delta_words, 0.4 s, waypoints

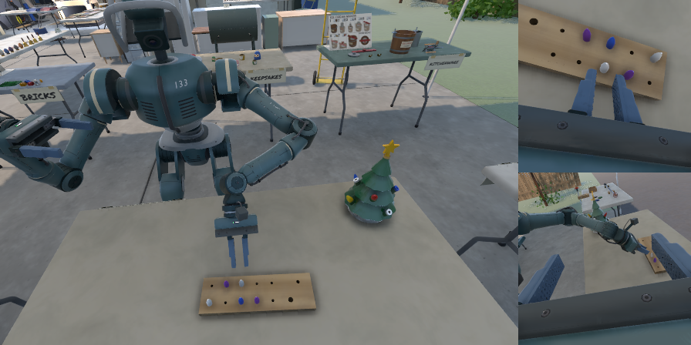R -448 289 474, 99 14 -1, -1 -3 -100, 110. L -75 592 321, 7 70 -71, -99 -1 -11, 22. Base. Camera 659, -3 66 75, 100 4 0

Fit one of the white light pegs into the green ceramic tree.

R right 0 L right 3 down 31 near 35 tipaway 0 B500500500
